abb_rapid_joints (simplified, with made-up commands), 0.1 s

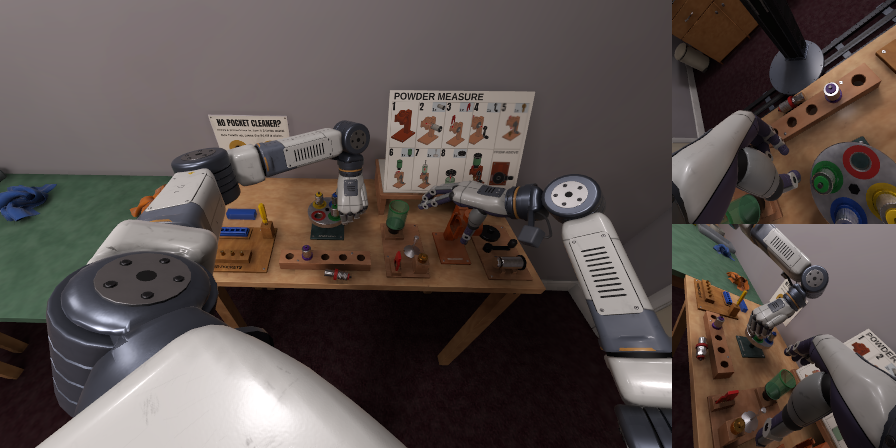R joints 58 1 -46 68 82 -69 -47, 577 149 1055, -1 34 -94, -1 94 34, 96, tips 15 -12 123, 21 106 124, 4 106 125, -13 107 122, -28 104 102. L joints 60 57 -63 80 91 -96 -116, 527 394 953, 25 21 -94, 67 67 33, 13, tips 17 -27 125, 15 -66 125, 7 -44 69, -10 -41 62, -22 -40 55. Torso joints 774. Base. Head 42 47. Camera 110 53 1485, 51 46 -73, 67 -74 0
T_ROB_R: MoveAbsJ [58.2,1.5,-45.8,68.1,81.8,-69.4,-46.7], v10, fine, tool0;
T_ROB_R: g_MoveTo 96.0;
T_ROB_R: Set_thumb [15.0,-12.0,123.1];
T_ROB_R: Set_index [21.1,105.7,124.2];
T_ROB_R: Set_middle [3.9,106.3,125.3];
T_ROB_R: Set_ring [-12.5,106.7,121.6];
T_ROB_R: Set_little [-28.1,104.4,102.2];
T_ROB_L: MoveAbsJ [60.3,56.6,-62.6,79.8,90.7,-95.7,-115.8], v10, fine, tool0;
T_ROB_L: g_MoveTo 13.3;
T_ROB_L: Set_thumb [16.6,-26.7,124.6];
T_ROB_L: Set_index [15.1,-66.0,125.5];
T_ROB_L: Set_middle [6.6,-44.1,69.0];
T_ROB_L: Set_ring [-10.1,-40.6,62.4];
T_ROB_L: Set_little [-21.6,-39.9,55.5];
Set_torso [773.6];
Set_base [0.0,0.0,0.0];
Set_head [41.9,46.7];

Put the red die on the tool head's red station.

T_ROB_R: MoveAbsJ [58.3,1.5,-45.8,68.2,81.8,-69.4,-46.6], v10, fine, tool0;
T_ROB_L: MoveAbsJ [55.6,61.9,-64.8,93.3,88.3,-89.8,-112.0], v600, fine, tool0;
T_ROB_L: Set_thumb [16.0,-27.1,124.6];
T_ROB_L: Set_index [15.1,-65.4,125.4];
T_ROB_L: Set_middle [6.6,-43.9,70.4];
T_ROB_L: Set_ring [-10.1,-40.6,64.4];
T_ROB_L: Set_little [-21.6,-39.9,57.5];
Set_base [-0.1,0.1,0.0];
Set_head [41.8,46.7];
